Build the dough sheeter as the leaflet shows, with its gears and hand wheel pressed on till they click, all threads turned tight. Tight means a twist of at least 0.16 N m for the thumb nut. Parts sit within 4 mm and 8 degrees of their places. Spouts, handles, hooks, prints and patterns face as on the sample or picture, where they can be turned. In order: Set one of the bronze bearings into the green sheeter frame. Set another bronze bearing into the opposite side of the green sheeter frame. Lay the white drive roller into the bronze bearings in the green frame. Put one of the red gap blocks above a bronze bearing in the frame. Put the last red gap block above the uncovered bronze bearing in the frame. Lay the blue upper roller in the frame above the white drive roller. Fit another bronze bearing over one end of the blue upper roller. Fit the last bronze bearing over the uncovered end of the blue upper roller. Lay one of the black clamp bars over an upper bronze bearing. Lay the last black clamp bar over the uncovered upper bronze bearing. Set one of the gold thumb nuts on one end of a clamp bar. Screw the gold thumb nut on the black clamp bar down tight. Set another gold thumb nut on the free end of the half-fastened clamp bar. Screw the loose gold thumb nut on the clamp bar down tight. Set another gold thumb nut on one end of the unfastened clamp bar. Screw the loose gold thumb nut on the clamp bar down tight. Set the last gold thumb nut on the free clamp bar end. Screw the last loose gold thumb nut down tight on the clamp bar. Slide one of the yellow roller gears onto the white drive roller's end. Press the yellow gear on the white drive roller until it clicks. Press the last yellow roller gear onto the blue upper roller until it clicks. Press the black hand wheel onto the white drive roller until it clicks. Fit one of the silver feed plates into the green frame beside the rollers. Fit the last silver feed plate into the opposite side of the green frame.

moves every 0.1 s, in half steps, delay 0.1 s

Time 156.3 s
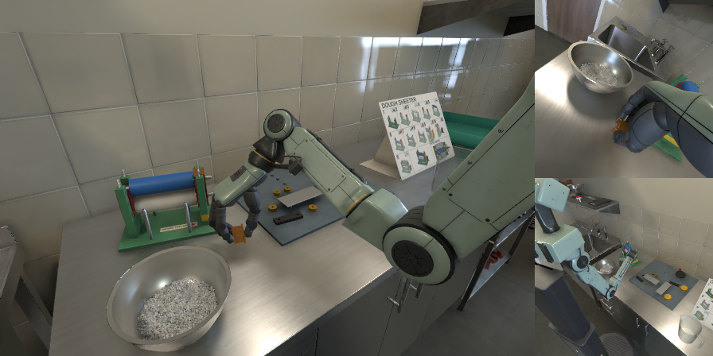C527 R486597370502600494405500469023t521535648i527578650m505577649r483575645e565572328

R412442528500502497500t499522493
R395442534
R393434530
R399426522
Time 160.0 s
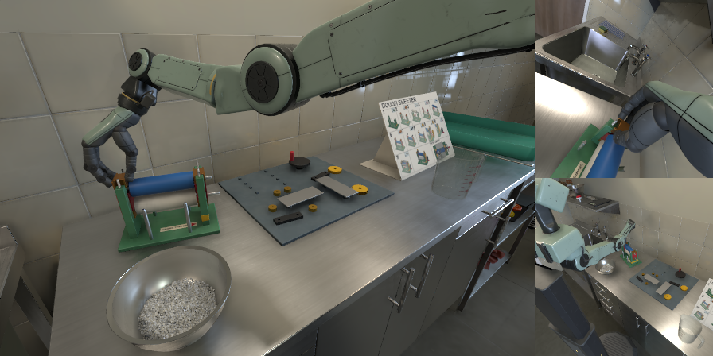C527 R412569388505600495406503466023t520535648i527577650m506577649r484575645e507512358

Ri500501500m500501500
Rt500499500r500501500
Rt500499500i500501500m500501499r500501500
Rt500498500m500501500r500502500
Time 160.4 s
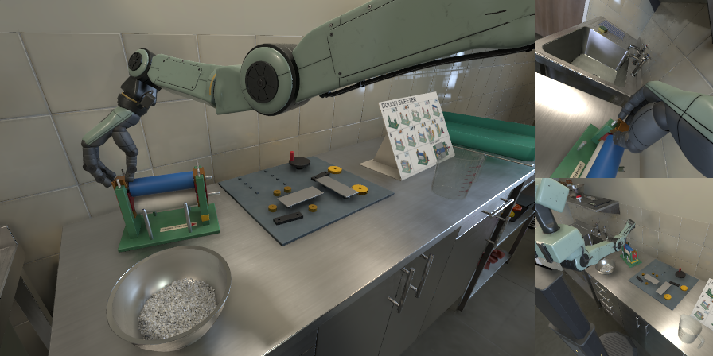C527 R412569388505600495406503466026t520533648i527579650m505578650r484577646e507512358

Rt500495500i500504500m500505500r500504500
Rt500494500m500504500r500504500
Rt500494501
Rt500495501
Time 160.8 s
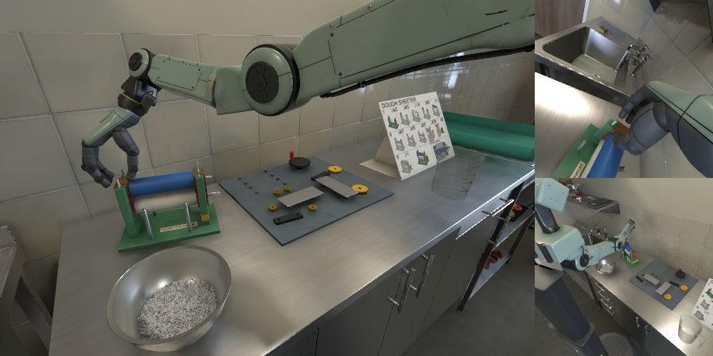C527 R412569388505600495406503466034t520530648i527583650m505583650r484581646e507513358

hold
Rt500497500
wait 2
Rt500499500
R500496500
R500488500
R500474500t500501500r500502500
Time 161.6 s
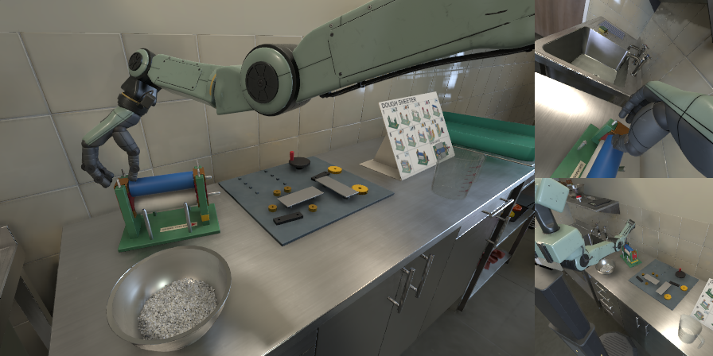C527 R412569388505600495406503466037t520527648i527584650m505583650r484581646e507513358

R500464500t499502500r500503500
R500458500
R500458500
R500468500
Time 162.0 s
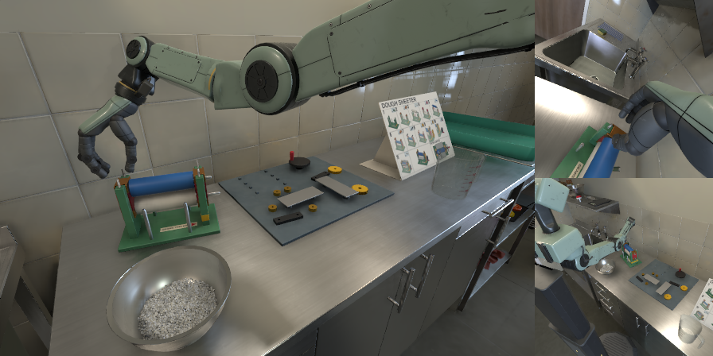C527 R412561388505600495406502466036t520528648i527584650m505583650r484584646e507512358

R500480500m500501500
R500490500
hold
hold
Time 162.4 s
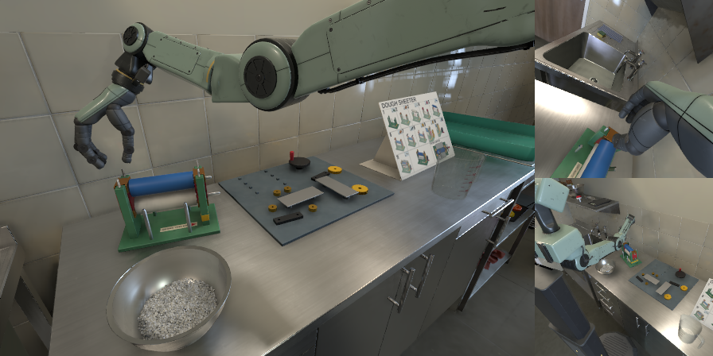C527 R412556388505600495406502466036t519529648i527584650m505583650r484584646e507511359

hold
Rt500496501i500506501m500495498r500499499
Rt500483503i498520503m501480484r501485492
Rt500471502i495529501m502469461r502469472
Rt500467499i493533497m502477454r503466448
Rt501474496i495522495m501490464r503480450
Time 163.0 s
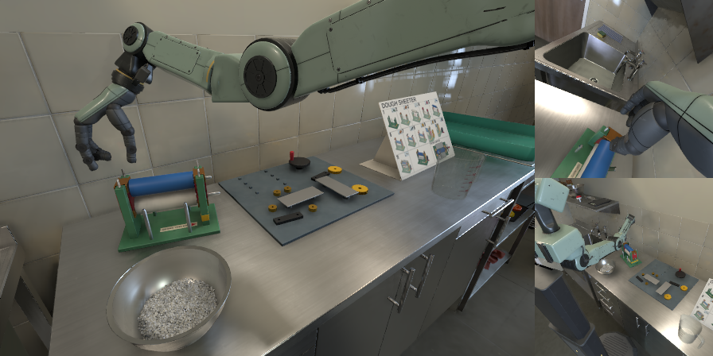C527 R412557388505600495406502466051t519513651i525603653m506563632r483567635e507511359

Rt500485497m501499478r501494468
Ri499504499m500499489r499501486
Rm500500494r500501493
hold
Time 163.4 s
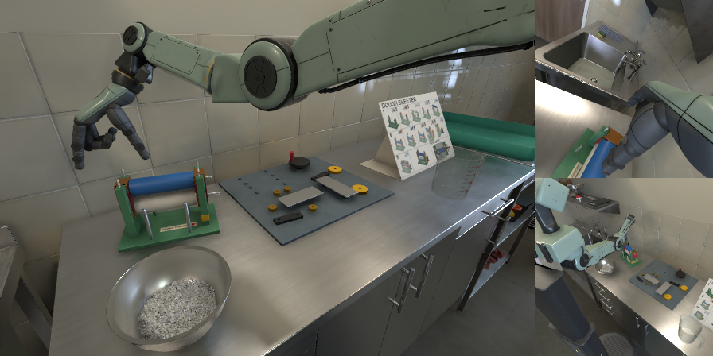C527 R412556388505600495406502466083t519487647i520625648m508553592r487547584e507511359

Rm500500499
Rr500500499
R502498501t500506501i500498500
R505492503501502498500t500510501i500495501
R510484510501506498500t500512501i500493501
